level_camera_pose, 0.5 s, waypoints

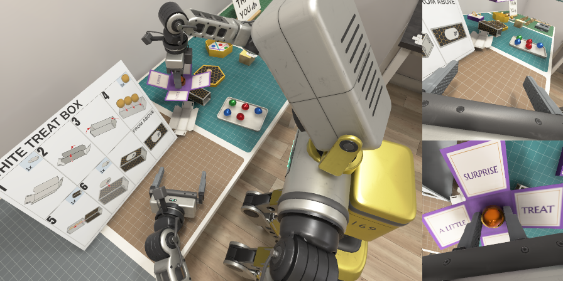R -112 576 632, -5 100 1, 4 -1 100, 37. L -91 657 334, 12 26 96, 99 0 -13, 110. Base. Camera 721, -1 83 56, 100 2 0
R472644408495600501504499600037 L477664334512526596599500487110 B500500500

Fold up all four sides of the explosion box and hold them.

R480648382497600499467500594035 L480672355512526596599500488110
